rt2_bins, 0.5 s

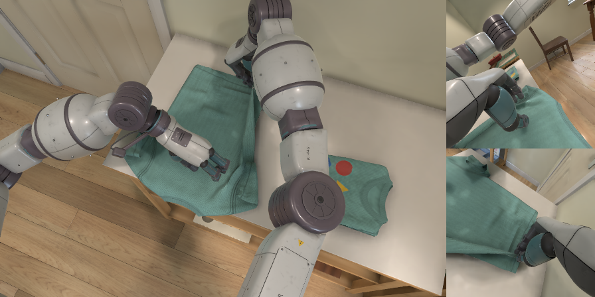R 932 7 824, -2 -36 -93, 3 93 -36, 0, tips 19 53 153, 31 64 155, 6 63 154. L 618 12 856, 0 -22 -97, -3 97 -22, 44, tips 21 -26 153, 30 -90 155, 6 -89 154. Base. Camera 360 -210 1743, 34 21 -92, 40 -91 -6

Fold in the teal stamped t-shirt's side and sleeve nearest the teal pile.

0 128 128 128 128 128 128 255 128 128 128 128 128 128 128 128 128 124 81 126 145 130 134 163 128 128 128 128 129 127 128 128 128 128 128 128
